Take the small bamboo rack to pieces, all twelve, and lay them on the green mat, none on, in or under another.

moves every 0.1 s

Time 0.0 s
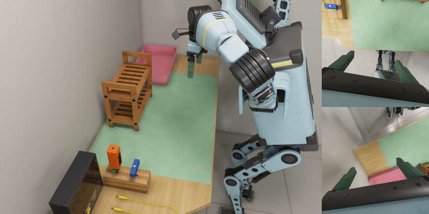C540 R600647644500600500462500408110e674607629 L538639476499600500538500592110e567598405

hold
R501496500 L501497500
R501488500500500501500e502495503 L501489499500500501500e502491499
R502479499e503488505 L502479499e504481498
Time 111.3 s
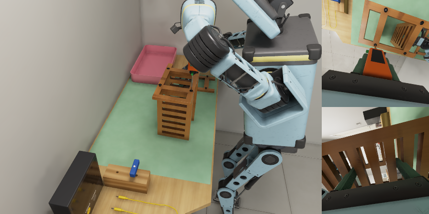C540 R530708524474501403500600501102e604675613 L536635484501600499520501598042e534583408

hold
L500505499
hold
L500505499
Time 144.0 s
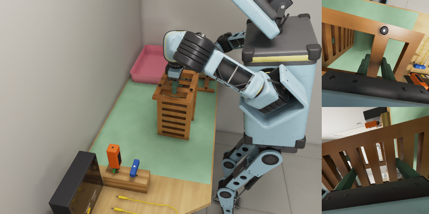C540 R530708524474500403500600500102e604675613 L519674488500600500475500403030e527589417

L500491500
L500487501
L500484501
L500480500
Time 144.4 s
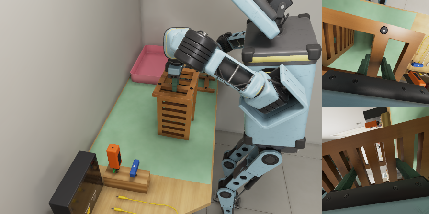C540 R530708524474500403500600500102e604675613 L519670488500600499475499403030e528588417

L500481500
L500486501
L500492501
hold
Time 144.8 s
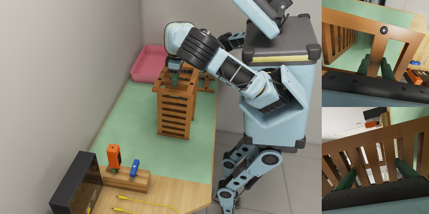C540 R530708524474500403500600500102e604675613 L519664488500600499475499403030e530586416

hold
hold
hold
hold
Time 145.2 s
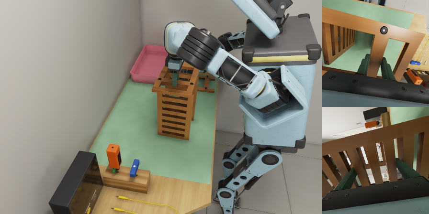C540 R530708524474500403500600500102e604675613 L519664487500600499475499403030e530586416

L499498498502503499500
L498498495502507499500
L496498491501511500500
L495498488501515500500
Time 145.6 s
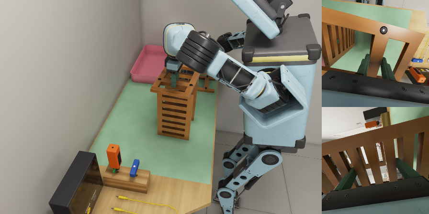C540 R530708524474500403500600500102e604675613 L518664486500600500468500405030e529588413

L494498487501517499500e499505486
L494498486501517499500
L493498486501517499500
L494499485501518499500
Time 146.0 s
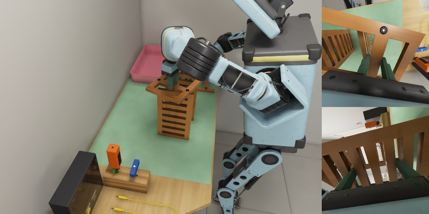C540 R530708524474500403500600500102e604675613 L515664479500600500442500419030e529590406

L494499485501518499500
L494498486501518500500
L494498486501518499500
R501499500 L494498486501518499500
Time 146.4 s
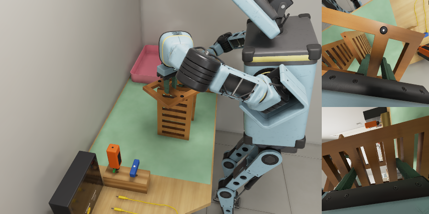C540 R530708524474500403500600500102e604675613 L512664473500600500421500439030e529594399

R501493500 L493498486501517499500e502506488
R502487502501498501500 L494498486500517499500
R505481507505495504500 L495497486501518499500
R508481512508493506500 L495498486501518499500
